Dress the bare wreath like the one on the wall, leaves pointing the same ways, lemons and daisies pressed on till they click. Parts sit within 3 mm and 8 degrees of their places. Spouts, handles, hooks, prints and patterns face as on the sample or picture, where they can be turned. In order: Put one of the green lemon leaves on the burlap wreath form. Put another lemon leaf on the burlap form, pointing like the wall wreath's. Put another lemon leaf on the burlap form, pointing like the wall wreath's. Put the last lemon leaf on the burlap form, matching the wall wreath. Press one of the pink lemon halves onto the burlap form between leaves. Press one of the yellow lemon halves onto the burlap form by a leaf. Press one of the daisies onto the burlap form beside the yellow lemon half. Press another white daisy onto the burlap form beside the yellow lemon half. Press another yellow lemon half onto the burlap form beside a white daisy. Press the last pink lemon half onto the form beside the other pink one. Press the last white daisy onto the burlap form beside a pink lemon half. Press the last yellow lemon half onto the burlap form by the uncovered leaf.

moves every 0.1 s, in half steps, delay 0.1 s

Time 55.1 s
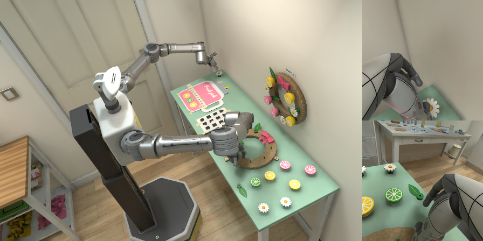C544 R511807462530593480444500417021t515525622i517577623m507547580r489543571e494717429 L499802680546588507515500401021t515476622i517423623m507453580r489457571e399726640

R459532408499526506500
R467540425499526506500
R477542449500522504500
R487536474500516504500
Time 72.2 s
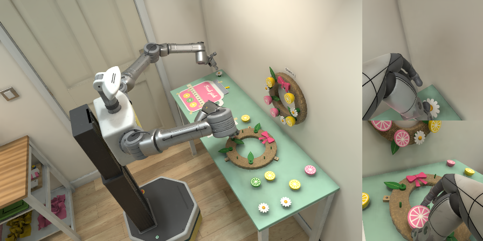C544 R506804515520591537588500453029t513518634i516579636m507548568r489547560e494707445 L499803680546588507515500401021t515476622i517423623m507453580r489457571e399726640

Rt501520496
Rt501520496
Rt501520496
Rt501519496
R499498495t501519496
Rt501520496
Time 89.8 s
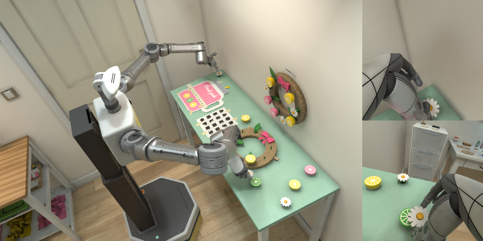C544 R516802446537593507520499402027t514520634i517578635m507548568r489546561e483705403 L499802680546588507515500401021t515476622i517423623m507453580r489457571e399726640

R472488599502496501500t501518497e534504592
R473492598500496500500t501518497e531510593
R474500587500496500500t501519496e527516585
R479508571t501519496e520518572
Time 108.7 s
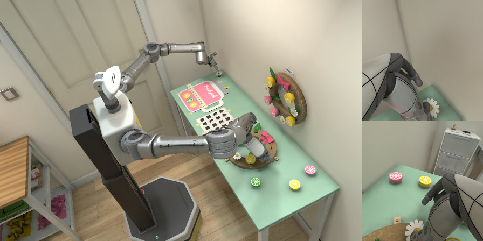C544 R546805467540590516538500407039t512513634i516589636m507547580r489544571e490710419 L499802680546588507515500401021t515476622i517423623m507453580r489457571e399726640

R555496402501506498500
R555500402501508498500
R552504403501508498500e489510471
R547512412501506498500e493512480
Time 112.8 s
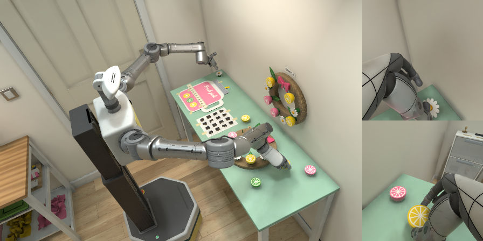C544 R562806458539590521548500412028t513519634i516580635m507548569r489545561e489711413 L499802680546588507515500401021t515476622i517423623m507453580r489457571e399726640

R471486601500480500500t502520496
R474488591503478499500t502520496
R478492577502478501500t502519497
R483502553500484500500t502519497
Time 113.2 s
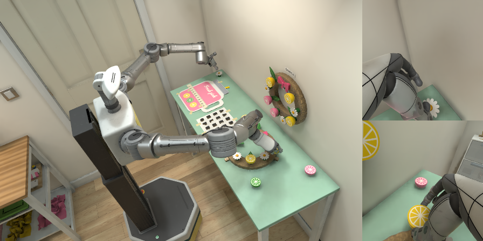C544 R557803480536589527561499420028t513519634i516580635m507548568r489547560e492710423 L499802680546588507515500401021t515476622i517423623m507453580r489457571e399726640

R490506533500490500500t502520496
R494506515502494501500t502520496
Rt502520496
R499498497t502520496
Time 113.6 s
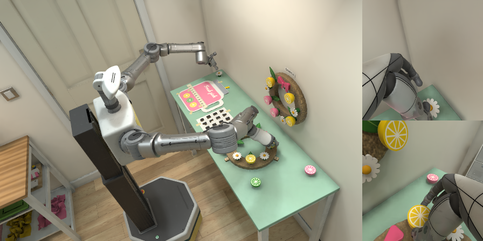C544 R555804489533590529567500426028t513519634i516580635m507548568r489547560e493711427 L499802680546588507515500401021t515476622i517423623m507453580r489457571e399726640

Rt502520496
Rt502523495i502478495
R498500496t502526495i503475494
R498502496502502501500t502526494
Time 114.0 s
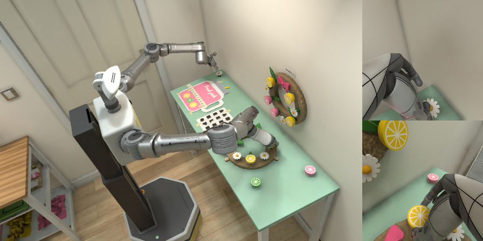C544 R555804489533590530568500426028t513519634i516580635m507548568r489547560e493711427 L499802680546588507515500401021t515476622i517423623m507453580r489457571e399726640

R499504497t502524495i503476494
R499504497t502523495i503477494
R499506497t502521496i503478495
R499508497t502521496i503479495
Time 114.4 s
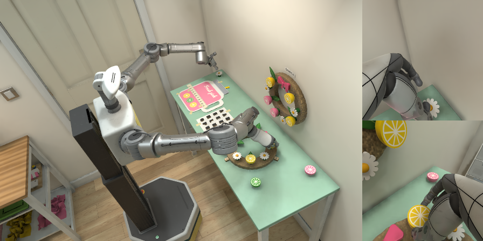C544 R555805488532590530567501426028t513519634i517580635m507548568r489547560e493711427 L499802680546588507515500401021t515476622i517423623m507453580r489457571e399726640

R498510499t502526494i502474493
R498510499t503529493i503472492
R498510499t503529493
R497510498t503529493
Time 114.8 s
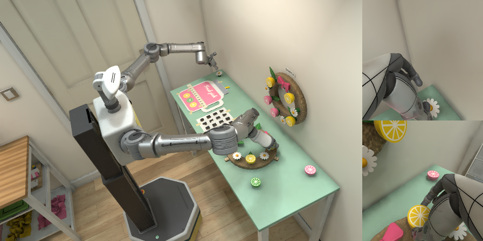C544 R555808488532590530567501426028t513519634i517580635m507548568r489547560e493713427 L499802680546588507515500401021t515476622i517423623m507453580r489457571e399726640

R497510498t503529493i503471492
R498510499t503529493
R498514499t503529493
R499518497t503529493
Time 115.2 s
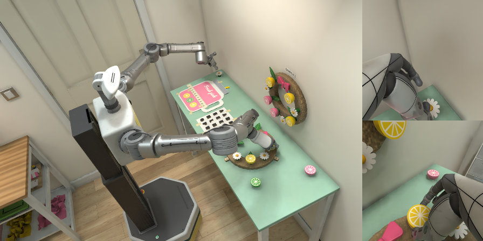C544 R554809488533589530567501426028t514520634i518579636m507548568r489547560e493714428 L499802680547588507515500401021t515476622i517423623m507453580r489457571e399726640

R501522498t503528493
R501522498t503528493
R501500498t502528493i502471491
Rt502528493
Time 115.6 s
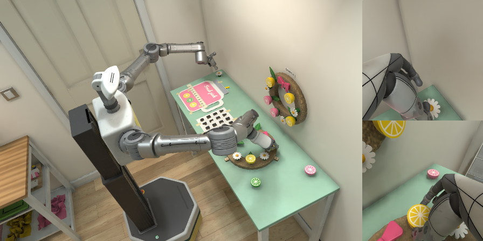C544 R554809488533589531567501426028t514520634i518580636m507548568r489547560e493715428 L499802680547588507515500401021t515476622i517423623m507453580r489457571e399726640

Rt502529493
Rt502529493
Rt503529493i504472492
Rt502529493
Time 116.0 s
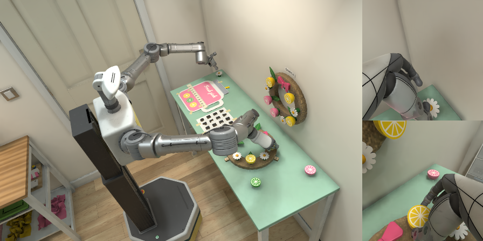C544 R555809488532590530567501426028t513519634i517579635m507548568r489547560e493714427 L499802680546588507515500401021t515476622i517423623m507453580r489457571e399726640

R498504499t501515498i501486497
Rt500499500i499500500
Ri499500500
Ri500501500
Rt500500499
R498496499t500499500i500501500
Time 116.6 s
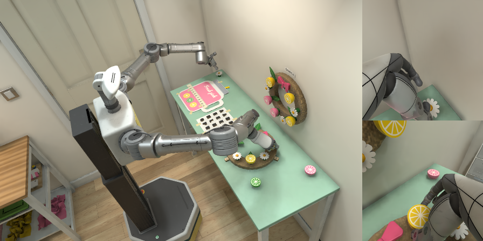C544 R555810488532590530567501426031t513517634i516581635m507548568r489547560e493714428 L499802680546588507515500401021t515476622i517423623m507453580r489457571e399726640

Rt499496500i500505500m500500501
Rt499493500i500509500m500499506r500498505
Rt499496500m500498508
Rm500499508r500499506
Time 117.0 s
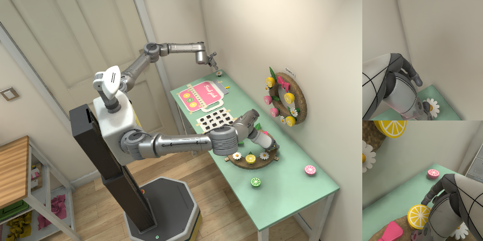C544 R555809488532590530567501426038t512513634i516586635m507548570r489546561e493714428 L499802680546588507515500401021t515476622i517423623m507453580r489457571e399726640

Rt500501500m500500506r500499506
hold
Rr500499503
R498498496m500500501r500499502
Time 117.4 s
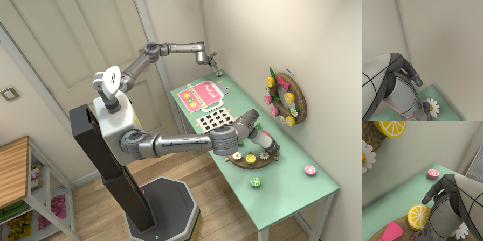C544 R555809488532590530567501426041t512511634i516590635m507547579r489544569e493714428 L499802680546588507515500401021t515476622i517423623m507453580r489457571e399726640

hold
hold
hold
R495480493500502500500
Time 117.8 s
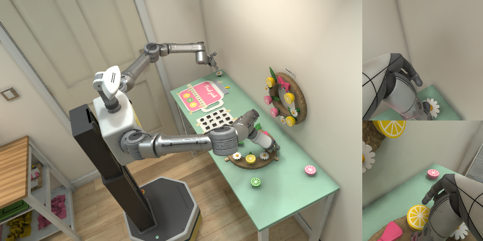C544 R555809488532590530567501426040t512512634i516590635m507547580r489543571e493714427 L499802680546588507515500401021t515476622i517423623m507453580r489457571e399726640

R493462480500504500500
R501460452500508500500
R514470425498510499500
R537486410500510500500
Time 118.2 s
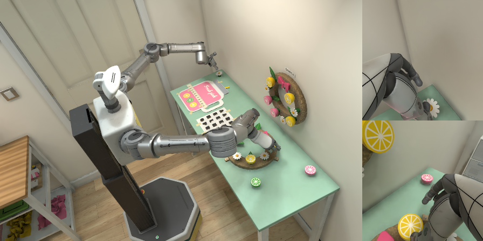C544 R555803481534590529564501423040t512512634i516590635m507547580r489543571e492710423 L499802680546588507515500401021t515476622i517423623m507453580r489457571e399726640

R554500409500510500500
R566510411500512500500
R575514416498512499500
R582518428498510499500e509530512
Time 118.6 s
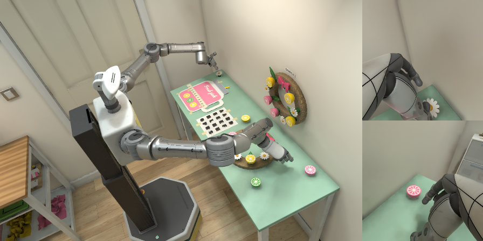C544 R567803462536590526557501418040t512512634i516590635m507547580r489543571e489711413 L499802680546588507515500401021t515476622i517423623m507453580r489457571e399726640

R584520436498510499500
R581520453500512500500
R572520464500512500500
R553516480499508497500
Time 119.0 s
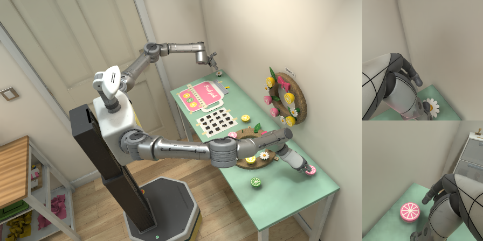C544 R585808449537590522550501414040t512512634i516590635m507547580r489543571e491718416 L499802680546588507515500401021t515476622i517423623m507453580r489457571e399726640

R532514493499506497500
R513508501
hold
hold
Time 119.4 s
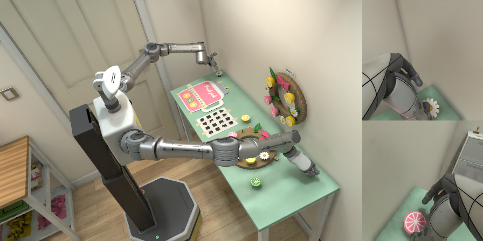C544 R592811447538590521547500412040t512512634i516590635m507547580r489543571e493725422 L499802680546588507515500401021t515476622i517423623m507453580r489457571e399725640

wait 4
R497498501
hold
hold
hold
R499506502
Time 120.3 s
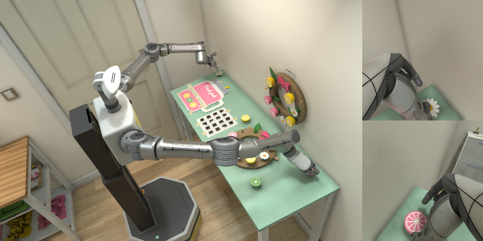C544 R592811447538590520547500412040t512512634i516590635m507547580r489543571e493725422 L499802680546588507515500401021t515476622i517423623m507453580r489457571e399725640

R501516503
R501522503
R502524504i500498500
R503518502498500499500t501504500i500494500
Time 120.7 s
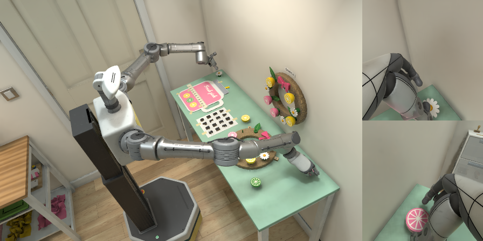C544 R593815448538590520547500412040t512512634i516590635m507547580r489543571e493727424 L499802680546588507515500401021t515476622i517423623m507453580r489457571e399725640

R502512501t501507500i500491500
R497506501t502510500i500490500
R496500500t501508500i500490500
Rt499499500i500497500
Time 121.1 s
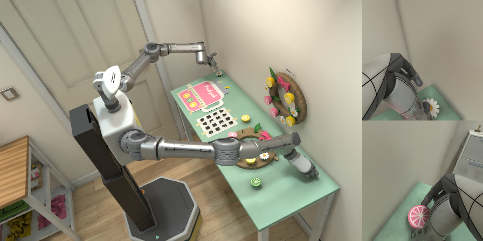C544 R593818448538590520547499412030t513517634i516582636m507547580r489543571e494730426 L499802680546588507515500401021t515476622i517423623m507453580r489457571e399725640

Rt500506499i501491498m500500498r500500498
Rt501514498i502485497m500500496r500500497
Rt501518498i502484497r500500497
R496494500t501520497i502482496m500500497r500500497
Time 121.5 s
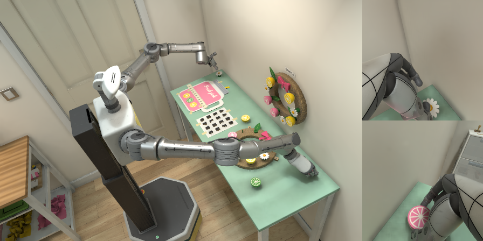C544 R593818448538590520547499412030t513517634i517579635m507547577r489543569e494730426 L499802680546588507515500401021t515476622i517423623m507453580r489457571e399725640

R488482505500498500500t501520497m500500497r500500497
R474468513500494500500t501520497m500500497r500500497
R448458525500492500500t501520497m500500497r500500497
R426456535500490500500t501519497m500500497r500501497
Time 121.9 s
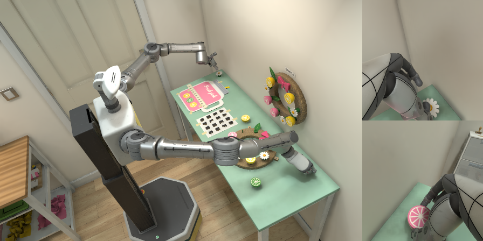C544 R590813450538590521550499413029t513518634i517580635m507547573r489543565e493726424 L499802680546588507515500401021t515476622i517423623m507453580r489457571e399725640

R409458544499488502500t501519496m500500497r500501497
R404462548501488503500t501519496m500500497
R402468549501488503500t501519497m500501498r500501498
R402472549499488502500t501519497m500501498
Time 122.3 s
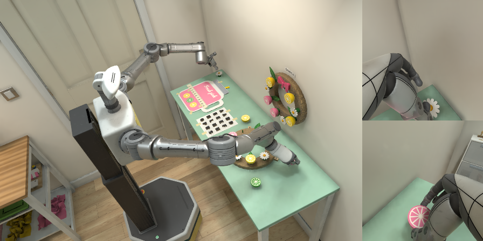C544 R571805460536590524557499418029t513518634i517580635m507547569r489544562e490714416 L499802680546588507515500401021t515476622i517423623m507453580r489457571e399725640

R402472549499488502500t501519497m500501499r500501499
R399472550501488503500t501519497m500501499r499502499e495470501
R398476551501488503500t501519497e496470507
R398478551499488502500t501519497
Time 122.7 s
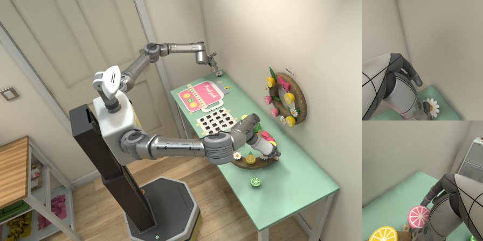C544 R550799471534590527564499423030t513518634i517580635m507548568r489547560e488706413 L499802680546588507515500401021t515476622i517423623m507453580r489457571e399726640

R399480550499488502500t501519497
R398482551502488501500t501519497
R398486551502488501500t501519497
R400490552499488502500t502519497i502481496
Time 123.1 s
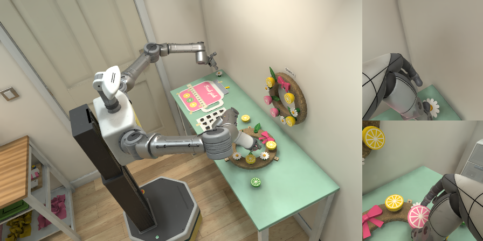C544 R528795482531590530570499429030t513518634i517580635m507549568r488547560e487702415 L499802680546588507515500401021t515476622i517423623m507453580r489457571e399726640

R398498551499488502500t502519497
R401506551499488502500t502519497e519506567
R415524543499488502500t501519497
R435538531499488502500t501519497
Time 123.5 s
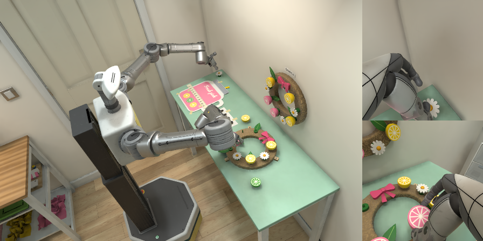C544 R507796494528590532576499436030t513518634i517580635m507549568r488547560e490702425 L499802680546588507515500401021t515476622i517423623m507453580r489457571e399726640

R462542517502492501500t501519497
R483534506502494501500t501519497
R494520499t502519497
Rt502519497
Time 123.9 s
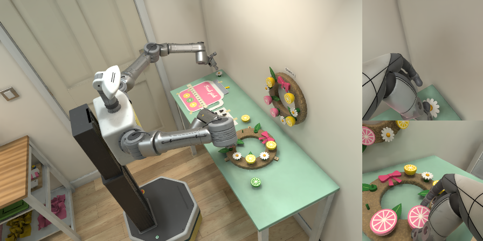C544 R500804497526590534580499440030t513518634i517580635m507549568r488547560e493708434 L499802680546588507515500401021t515476622i517423623m507453580r489457571e399726640

R499498497t502519497
Rt502519497
Rt502519497
Rt502519497
Rt502519497
R500498496t502519497
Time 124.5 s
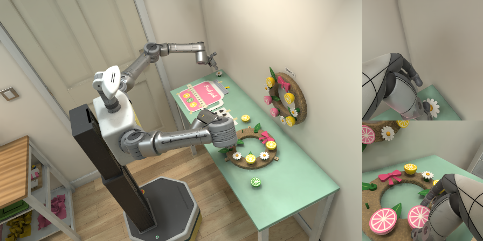C544 R500804497526590534580500440030t513518634i517580635m507549568r488547560e494709434 L499802680546588507515500401021t515476622i517423623m507453580r489457571e399726640

Rt502519497
R499500497t502519497
Rt502519497
Rt502519497
Rt502523496i502478495
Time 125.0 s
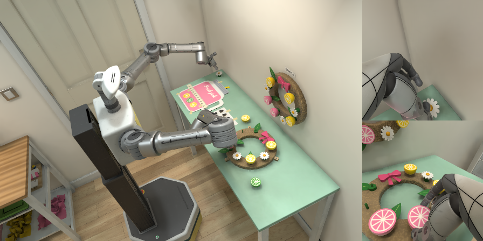C544 R501804497526590534580500440030t513518634i517580635m507549568r488547560e493709433 L499802680546588507515500401021t515476622i517423623m507453580r489457571e399726640

R499500497502504501500t502524495i502477494
R499502497501506503500t502525495
R498504499t502524495
R498506499502502501500t503523496i503478495
R499508497t502523496
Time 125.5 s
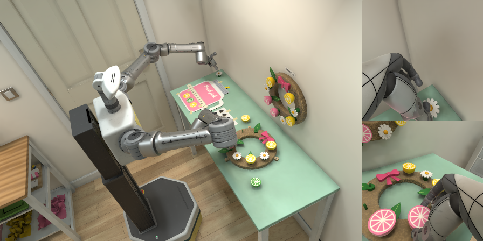C544 R501805497526591534579501438030t513518634i516580635m507549568r488547560e494710434 L499802680546588507515500401021t515476622i517423623m507453580r489457571e399726640

R499510497t503524495i503477494
R499510497t503528493i503472492
R498510499t503529493
R498510499t503529493
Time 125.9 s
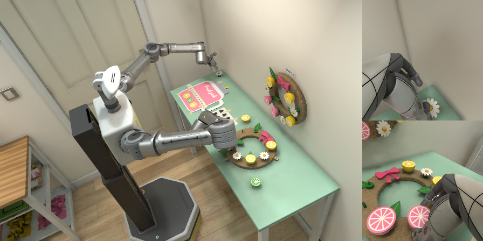C544 R501807497526590534578501438029t513518634i517580635m507549568r488547560e494712434 L499802680546588507515500401021t515476622i517423623m507453580r489457571e399726640

R498510496t503529493
R498510496t503529493
R499514497t503529493
R499516497t503528493
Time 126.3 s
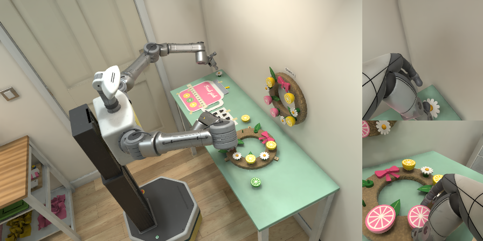C544 R501809497526590534578501438029t513519634i517580635m507549568r488547560e494713434 L499802680547588507515500401021t515476622i517423623m507453580r489457571e399726640

R499520497t503528493
R501500498t502528494i503471492
Rt502528494
Rt502528494
